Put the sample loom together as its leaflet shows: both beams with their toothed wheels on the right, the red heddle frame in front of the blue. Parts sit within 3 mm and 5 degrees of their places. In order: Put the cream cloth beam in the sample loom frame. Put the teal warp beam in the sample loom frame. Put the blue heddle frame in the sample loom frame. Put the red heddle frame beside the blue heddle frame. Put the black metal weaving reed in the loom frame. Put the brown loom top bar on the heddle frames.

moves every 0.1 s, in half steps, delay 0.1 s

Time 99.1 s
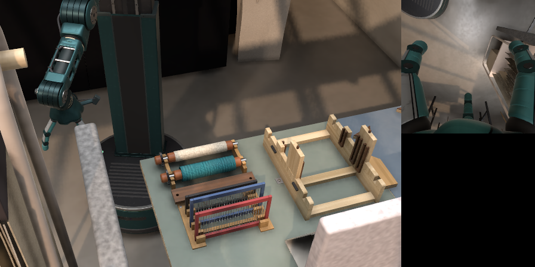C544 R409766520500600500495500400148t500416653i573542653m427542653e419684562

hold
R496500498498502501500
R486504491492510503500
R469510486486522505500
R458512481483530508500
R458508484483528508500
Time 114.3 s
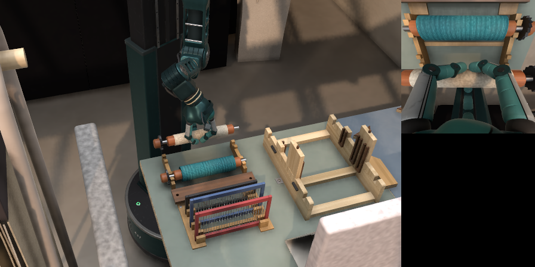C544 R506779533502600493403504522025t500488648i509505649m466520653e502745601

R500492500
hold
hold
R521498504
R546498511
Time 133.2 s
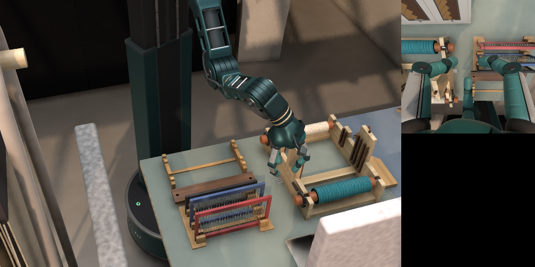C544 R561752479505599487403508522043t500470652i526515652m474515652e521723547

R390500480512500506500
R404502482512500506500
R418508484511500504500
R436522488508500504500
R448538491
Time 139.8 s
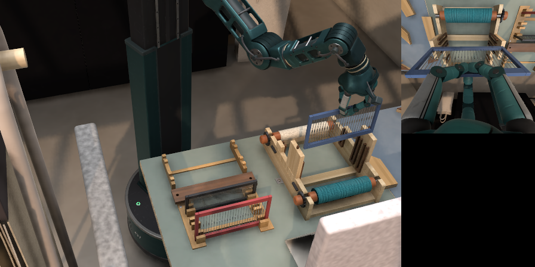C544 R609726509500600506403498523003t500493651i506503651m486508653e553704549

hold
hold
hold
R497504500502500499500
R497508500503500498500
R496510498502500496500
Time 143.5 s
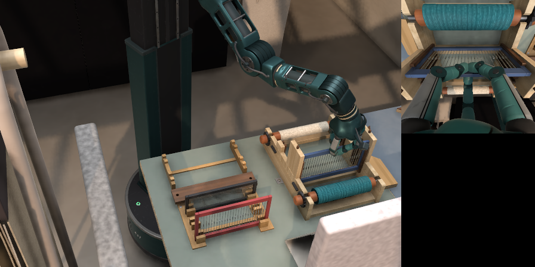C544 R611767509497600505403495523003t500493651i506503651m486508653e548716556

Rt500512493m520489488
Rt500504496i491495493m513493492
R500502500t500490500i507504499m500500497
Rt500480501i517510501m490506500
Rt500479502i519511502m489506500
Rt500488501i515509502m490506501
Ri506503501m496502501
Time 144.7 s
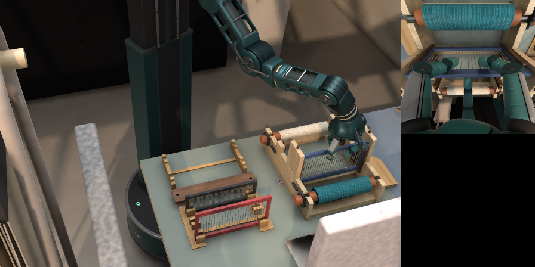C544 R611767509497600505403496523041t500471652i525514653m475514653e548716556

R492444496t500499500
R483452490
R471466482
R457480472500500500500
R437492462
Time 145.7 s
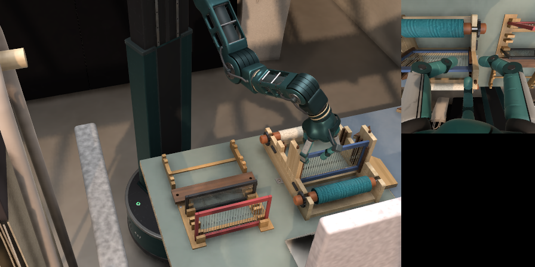C544 R585755493499600504403498523044t500470652i526515653m474515653e537718549

R400500440
R400500440
R400500440499500498500
R400500440
R400500440497500500500
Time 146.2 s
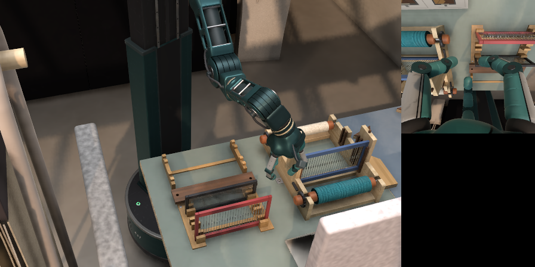C544 R559755478500600503403499523044t500470652i526515653m474515653e524717541

R403498440497500500500
R410500447
R421500452497500500500
R437510462
R453520470
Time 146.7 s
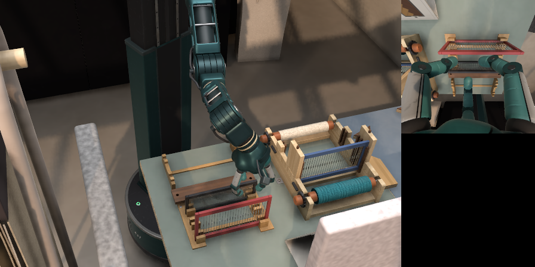C544 R536756464500600501403500523044t500470652i526515653m474515653e512711533

R472530483
R486532491
R496524498
hold
hold
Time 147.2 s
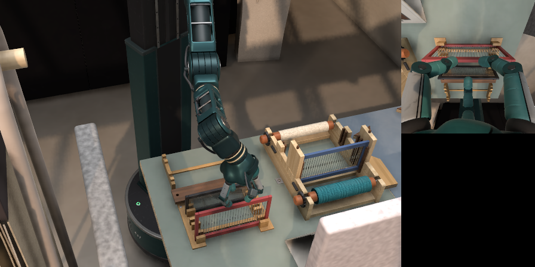C544 R531762461500600501403500523044t500470652i526515653m474515653e508708530

hold
R498516501t500505500i495497500m505497500
R498532501499500498500
R498548501t500505500m505497500
R500550500t500505500i495497500m505497500
R500546500t500505500i495497500m505497500
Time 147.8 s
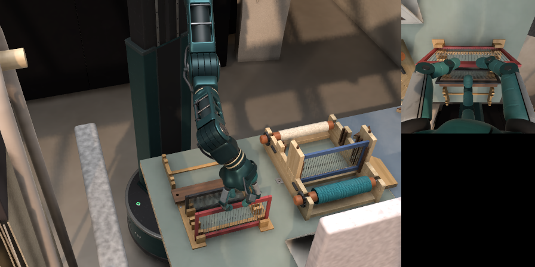C544 R531769461501600500403501523033t500475652i522512653m479512653e508708531

R500532500t500505500i495497500m505497500
R500518500t500505500i495497499m506497499
Rt500505500i495497499m505497499
Rt500505500i496497500m505497500
Rt500505500i496498500m504498500
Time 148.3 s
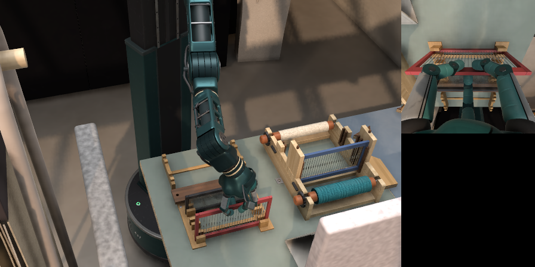C544 R531775461501600500403501523015t500484652i514508652m487508652e508707530

Rt500505500i496498500m500500499
Rt500499500i495497500m500500499
Ri495497500m500500499
Ri495497500
Ri494497499
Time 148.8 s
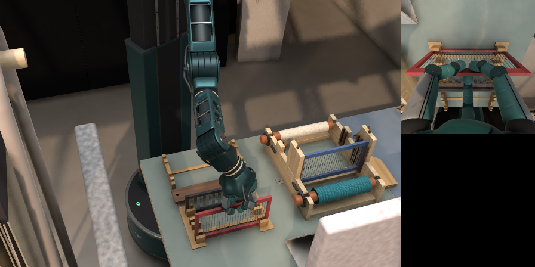C544 R531775461501600500403501523012t500485653i509505653m485508653e508708530

Rt500504498i494497496m506497497
Rt500510495i488493491m513492493
Rt500515493i483490487m520489488
Ri483490488m520488488
R500496500
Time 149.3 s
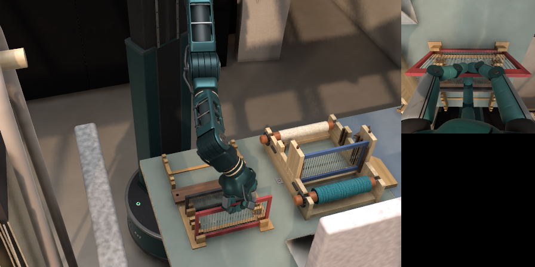C544 R531775461501600500403501523004t500492649i505503651m486508652e508708530

R500484500
R500470500
R500454500
R500442500
R500432500
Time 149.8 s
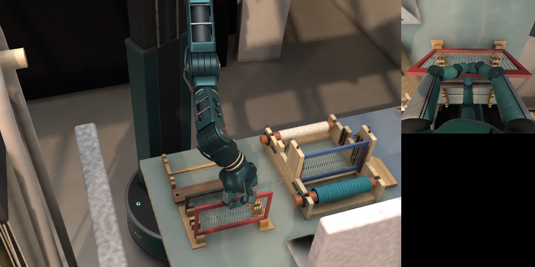C544 R531768461501600500403501522003t500492650i505503651m486508652e508709531

R500428500
R500440500
R500458500
R500478500
hold
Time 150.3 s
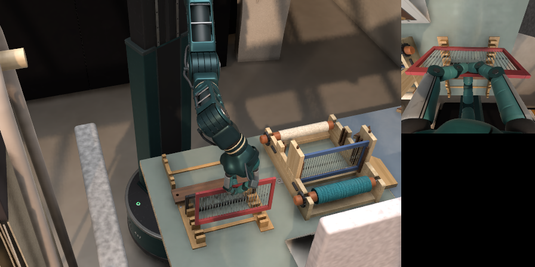C544 R531754461501600500403501523003t500492650i505503651m486508652e508708530

hold
hold
R516486511
R534472525
R553454540502498499500
R567442550504498499500
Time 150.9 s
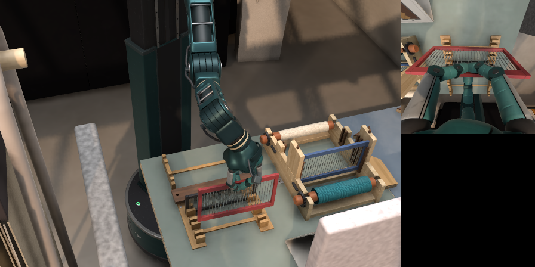C544 R534751463501600500403501523003t500492650i505503651m486508652e509709531

R575436556506498498500
R576434558
R576434558505500496500
R578434557506498498500
R580440560506498498500
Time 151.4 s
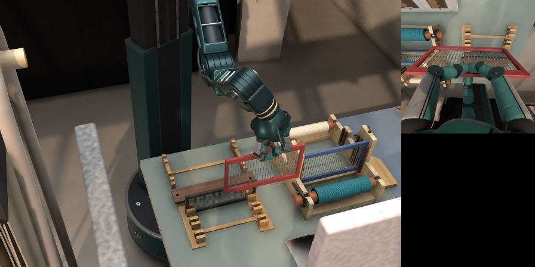C544 R552735477503600503402502522003t500492650i505503651m486508652e519711535

R583444560
R586456565503500498500
R588466567
R590478570
R592486569503498500500
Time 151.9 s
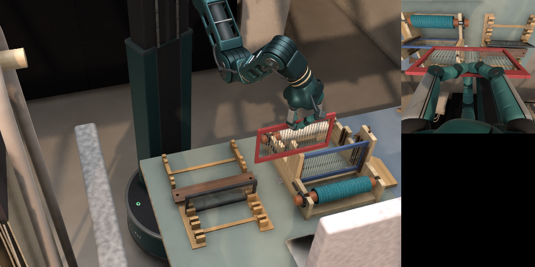C544 R573722493504600505402503521003t500492650i505503651m486508652e532709538

R593494570
R592498569502500499500
R584500562
R574500555
R557508542
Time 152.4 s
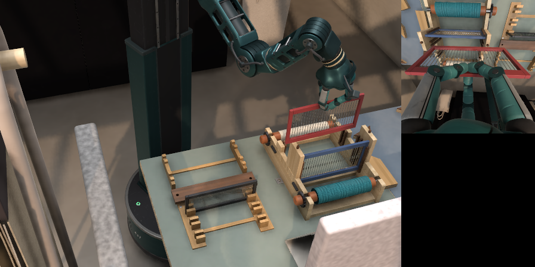C544 R596721510504600507402502520003t500492650i505503651m486508652e547709547

R542520533
R526532521
R513536510
R504524502
R500510500
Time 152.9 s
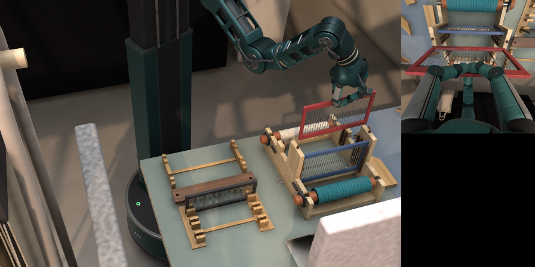C544 R606726518504600507402503520003t500492650i505503651m486508652e551712553

hold
hold
R498502501
R498506501502500499500
R497508500
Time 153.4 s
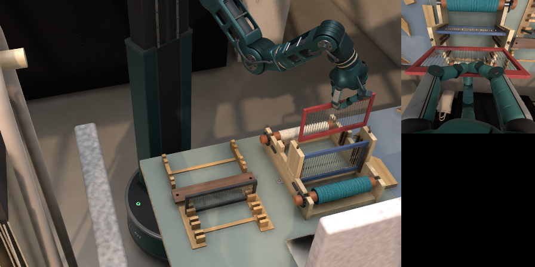C544 R606728518504600507402503520003t500492650i505503651m486508652e550712554

R496510498500500497500
R496508498
R496508501500500500500
R501508502498500504500
R507512502498500507500
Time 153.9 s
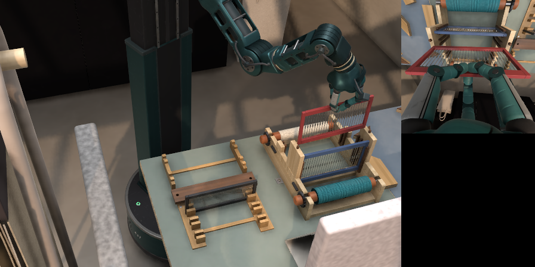C544 R606730518506600507402504520003t500492650i505503651m486508652e549714554

R510516503498500507500
R508520501499500506500
R504522502
R501520502
R498520501
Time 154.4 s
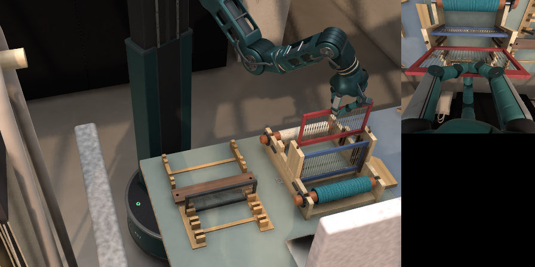C544 R607735518501600506402499520003t500492650i505503651m486508652e550714556

R500518500
hold
R500504500
hold
hold
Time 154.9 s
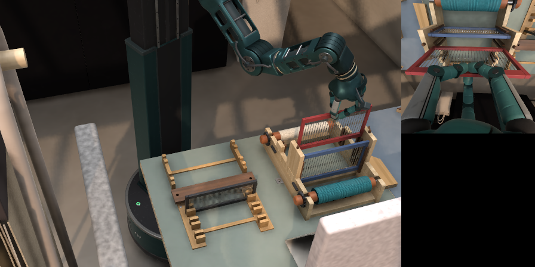C544 R607738518501600506402499520003t500492650i505503651m486508652e549716557

R500500500
R500502500498500501500
R500508500
R500514500
R500530500
R500544500
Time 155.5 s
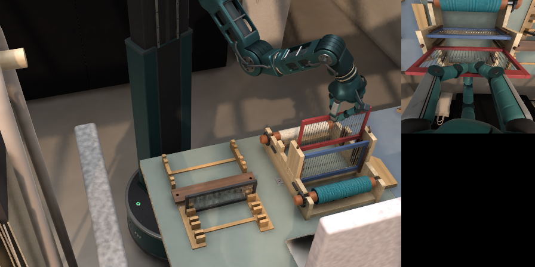C544 R607741518500600505402499520003t500492650i505503651m486508652e549717557

R500560500
R500570500
R500574500
R500570500
R500556500
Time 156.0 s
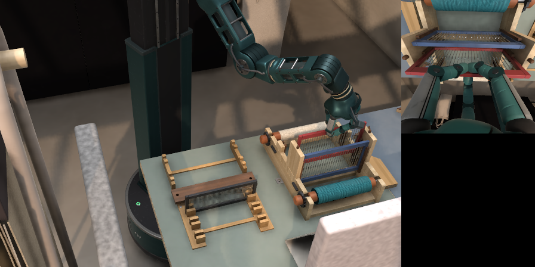C544 R607757518500600506402499520003t500492650i505503651m486508652e545722561

R498542501
R498530501
R498524501
R500514500
hold
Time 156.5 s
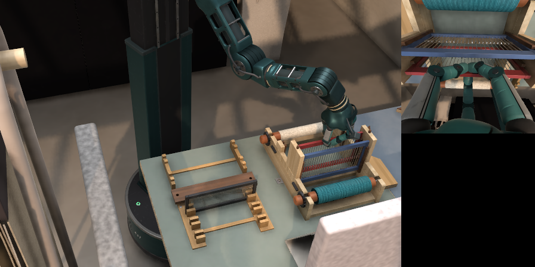C544 R607767518500600506402499520003t500492650i505503651m486508652e543724563

hold
R500500500
R500502500t500502498i491495493m513492492
Rt500491501i505503499m501499498
Rt500484503i515509501m493504500
Rt500483503i517510502m492505500
Rt500490502i514508502m492505501
Rt500497500i507504501m496502500
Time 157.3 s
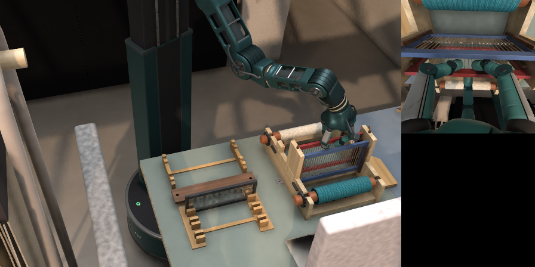C544 R607767518500600506402499520025t500478652i517510651m481511652e543725563

Ri506503501m499501500
hold
hold
R499476496t500496500i508505501m497502500
R498454494t500495500i510506501m496502500
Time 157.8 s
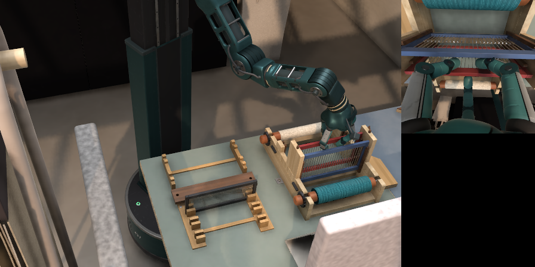C544 R607767519500600506402499520033t500475652i521512652m478513652e543725563

R492436493
R482438493i501500500
R465448486i497498500
R446464478
R428482471498502501500
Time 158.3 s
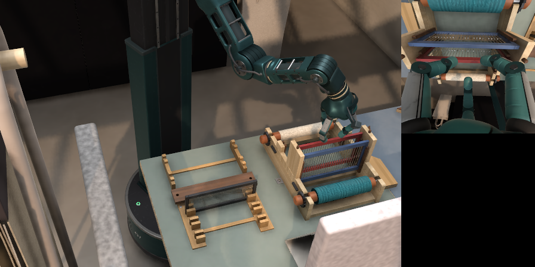C544 R604754517501600505402500520045t500470652i528516652m474515652e543723560

R416494465
R404500462
R394500459498500501500
R390500457
R389500456498500501500
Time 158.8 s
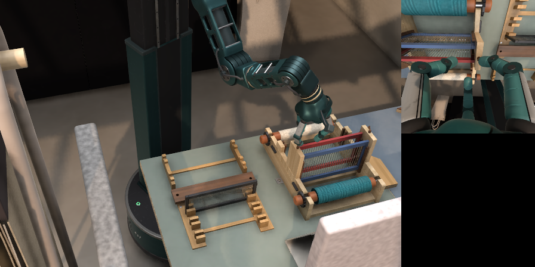C544 R582751508501600504402500521044t500470652i526515652m474515652e532727557

R389500456
R389500456498502501500
R391500454
R392502456498500501500
R396506458498500501500
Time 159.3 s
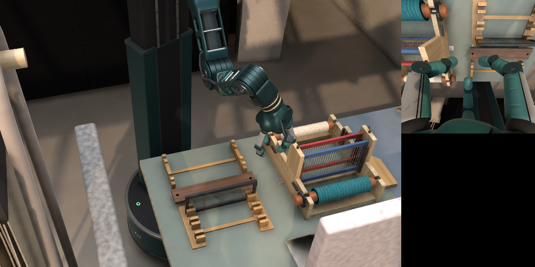C544 R553751497501600502402500522044t500470652i526515652m474515652e518728553

R401512462
R411530464498502501500
R420550467
R440572477498500501500
R462580486
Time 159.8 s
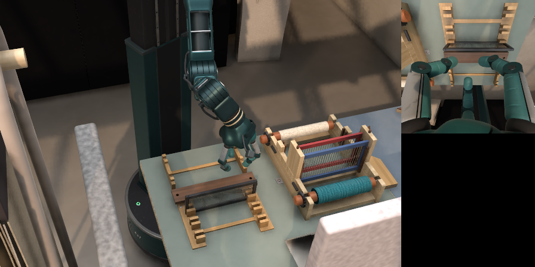C544 R529757487500600501403500523044t500470652i526515652m474515652e507728550

R481572494
R493552498
R499528498
hold
hold
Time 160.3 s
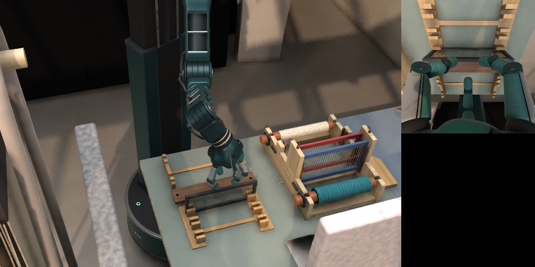C544 R524772485500600501403500522044t500470652i526515652m474515652e504730552

hold
R498516501497500500500t500504500i496497500m504498500
R498532501
R500548503t500504500i496497500
R500552500t500504500i496497500m504498500
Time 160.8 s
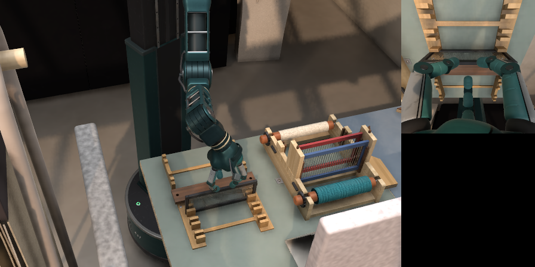C544 R523777485500600499403500522037t500473652i523513653m477513652e504731554

R498546501t500504500i496497500m504498500
R498534501t500504500i495497500m504498500
R500518500t500504500i495497500m504498500
Rt500504500i495497500m504498500
Rt500504500i495497499m504498500
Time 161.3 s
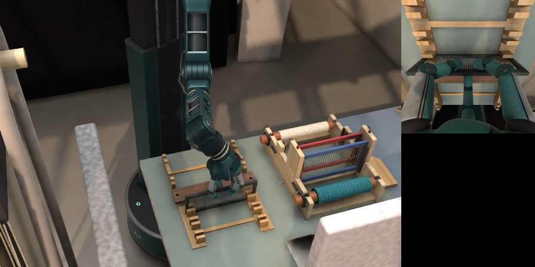C544 R523786485500600499403500522023t500480652i516509653m482510652e504732555

Rt500504500i495497499m504498500
Rt500504500i496497500m504498500
Rt500504500i496498500m504498500
Rt500504500i496498500m500500499
Rt500504501i501500500m500500499
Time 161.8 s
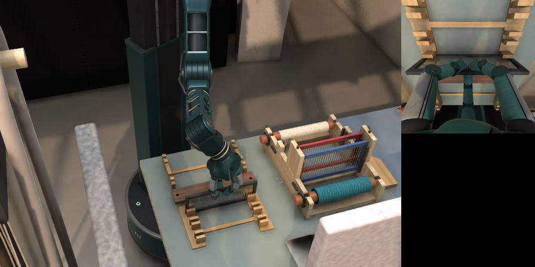C544 R523786485500600499403500522012t500486652i511506653m486508653e504732555

Rt500504501
Rt500505500
Rt500506499
Rt500504498i496498498m504498498
Rt500508495i488493493m511493494
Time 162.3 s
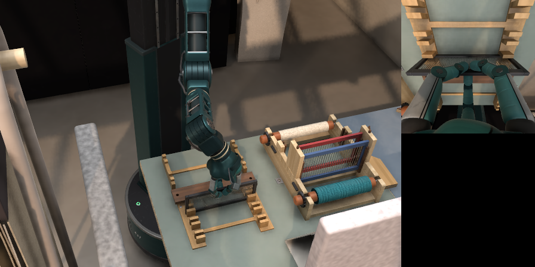C544 R523786485500600499403500522009t500492653i511506653m484509653e504732555

R500498500t500512492i483490489m518490490
R500486500t500513492i484491489m519489489
R500470500
R500456500
R500444500
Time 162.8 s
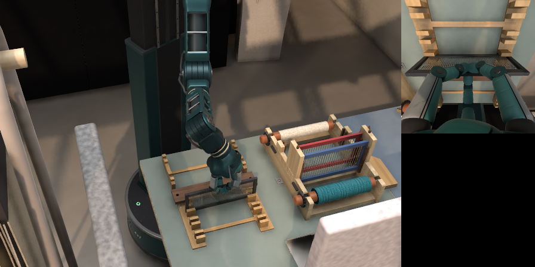C544 R523782485500600499403500522003t500494651i506504650m486508652e504732555

R500436500
R500432500
R500444500
R502460499
R500480500
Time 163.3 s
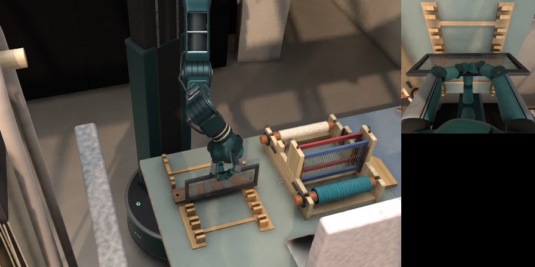C544 R523767485500600499403501522003t500494651i506504650m486508652e504730553

hold
R500498500
hold
R502498503
R512494519
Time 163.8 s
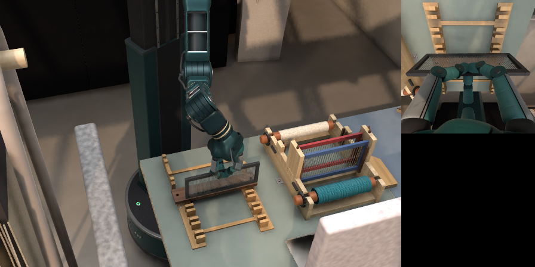C544 R523766485500600499403500522003t500494651i506504650m486508652e504730552

R525488536502500499500
R538480557
R550474573504500499500
R555472584504500499500
R559472586506502498500
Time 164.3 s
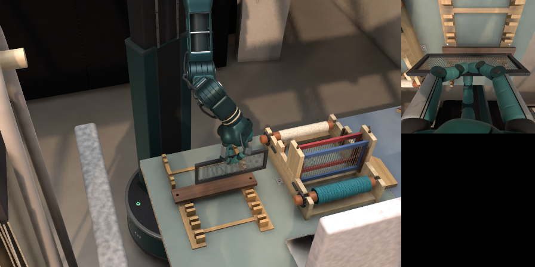C544 R532761497501600501403501522003t500494651i506504650m486508652e507734558

R565474584
R573478578503500498500
R580482570503500498500
R587484562
R594488555
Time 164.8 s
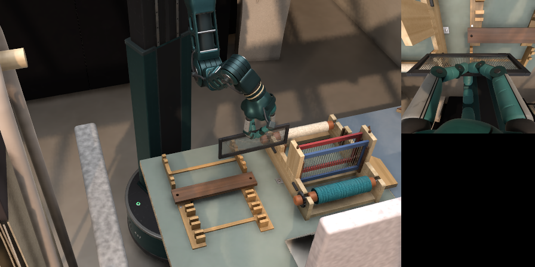C544 R550755517502600503403502523003t500494651i506504650m486508652e513738568

R598494547502500499500
R602496539
R604498535502500499500
R602498533
R602500533
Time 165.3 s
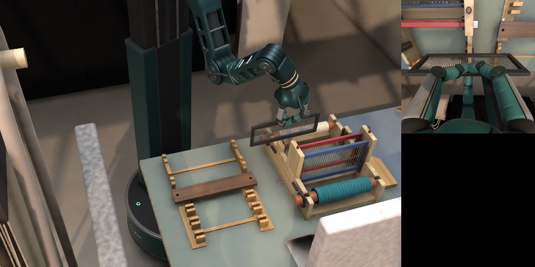C544 R576754528502600504403501523003t500494651i506504650m486508652e524737572

R598500531
R590500530
R572498523
R553502518
R533510510
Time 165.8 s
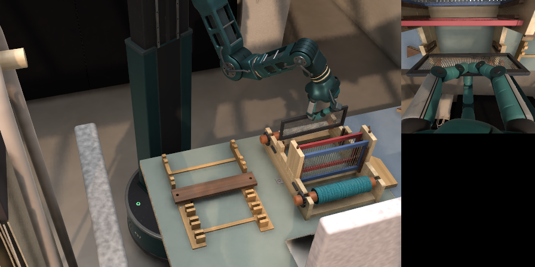C544 R598754536502600504403501523003t500494651i506504650m486508652e536733573

R518518507
R507514502
hold
hold
hold
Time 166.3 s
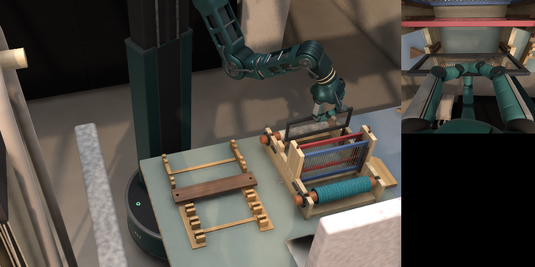C544 R602757537503600504403502523003t500494651i506504650m486508652e538733574

R498502501
R497506500500500497500
R497510500
R497510500
R496508498502500499500
R496506498500500500500
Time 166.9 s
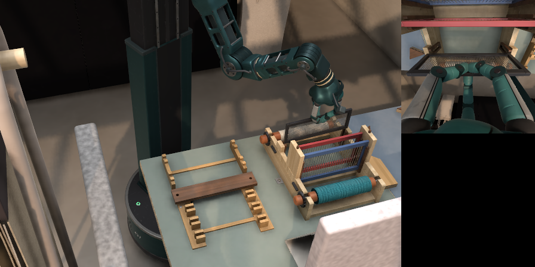C544 R601759537504600505403503523003t500494651i506504650m486508652e536734574

R499508498500500503500
R504512502498500507500
R507516502498500507500
R507520502499500506500
R504532502500500503500
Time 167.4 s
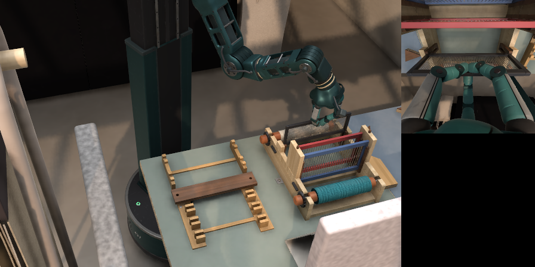C544 R601763537500600504403499523003t500494651i506504650m486508652e537734575

R501544502
R498550501
R499546498
R499538498
R500528500
